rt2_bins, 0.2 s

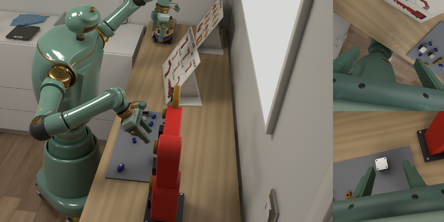R 549 -404 175, 64 6 -77, 12 -99 2, 56. L 440 176 342, -14 -2 -99, 48 -88 -5, 110. Base. Camera 808 -1513 1128, -14 80 -59, 97 21 6

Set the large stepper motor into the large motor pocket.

0 127 139 107 126 157 128 126 128 128 128 128 128 128 0 128 128 128
